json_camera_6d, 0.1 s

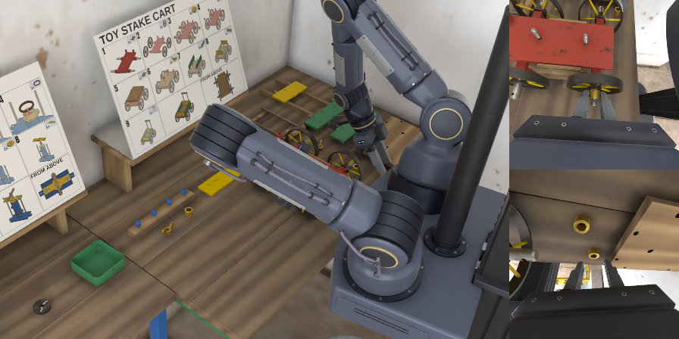R 344 -15 1814, 45 81 38, 41 -56 72, 39. L 115 81 1642, 31 36 88, 78 43 -46, 20. Base. Camera 1967, 6 -77 -64
{"right": {"position": [0.344, -0.015, 1.814], "rotation": [-0.794, 0.170, 0.584, 0.409, -0.561, 0.720], "gripper": 0.039}, "left": {"position": [0.115, 0.081, 1.642], "rotation": [0.547, -0.825, 0.145, 0.776, 0.434, -0.458], "gripper": 0.020}, "base": [0.000, 0.000, 0.000]}

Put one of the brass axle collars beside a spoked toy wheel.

{"right": {"position": [0.343, -0.003, 1.824], "rotation": [-0.794, 0.169, 0.584, 0.409, -0.561, 0.719], "gripper": 0.039}, "left": {"position": [0.116, 0.081, 1.643], "rotation": [0.547, -0.825, 0.143, 0.776, 0.434, -0.458], "gripper": 0.030}, "base": [0.000, 0.000, 0.000]}
